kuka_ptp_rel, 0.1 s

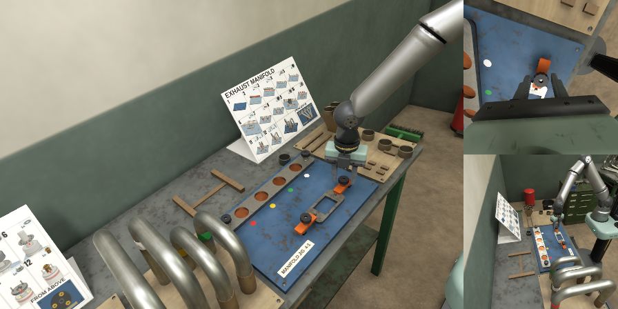R joints 32 34 44 121 -38 39 -74, 466 32 45, 0 0 -100, -93 -38 0, 42. Torso joints 536. Base. Camera 133 662 675, 67 -47 -58, -66 -74 -16

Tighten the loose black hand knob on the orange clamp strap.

PTP_REL {A1 2.54, A2 1.71, A3 3.35, A4 -0.06, A5 -3.16, A6 1.57, A7 -9.27}
SET_torso({t1 -0.8})
